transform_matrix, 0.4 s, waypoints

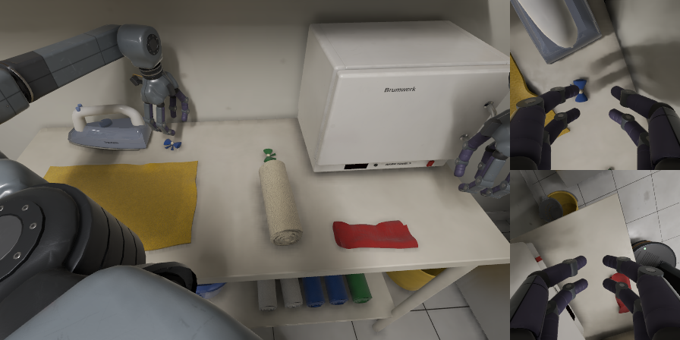R 728 -65 155, 0 0 -100, -91 -42 0, 26, tips 22 -22 176, 22 22 176, -22 23 176, -22 -23 176. L 460 722 80, 11 4 -99, 95 29 11, 52, tips 22 35 176, 22 -36 176, -22 -36 176, -22 35 176. Head 41 47. Camera 110 53 605, 51 45 -73, 66 -75 0
right matrix: 0.424 -0.906 0.002 0.728 -0.906 -0.424 0.003 -0.065 -0.002 -0.003 -1.000 0.155; gripper: 0.026; thumb: 0.022 -0.022 0.176; index: 0.022 0.022 0.176; middle: -0.022 0.023 0.176; ring: -0.022 -0.023 0.176
left matrix: -0.294 0.950 0.106 0.460 0.956 0.291 0.036 0.722 0.003 0.112 -0.994 0.080; gripper: 0.052; thumb: 0.022 0.035 0.176; index: 0.022 -0.036 0.176; middle: -0.022 -0.036 0.176; ring: -0.022 0.035 0.176
head: 0.719 0.821

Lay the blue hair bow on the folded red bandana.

right index: 0.022 0.023 0.176
left matrix: -0.328 0.944 -0.021 0.432 0.944 0.329 0.008 0.714 0.015 -0.017 -1.000 0.037; index: 0.022 -0.035 0.176
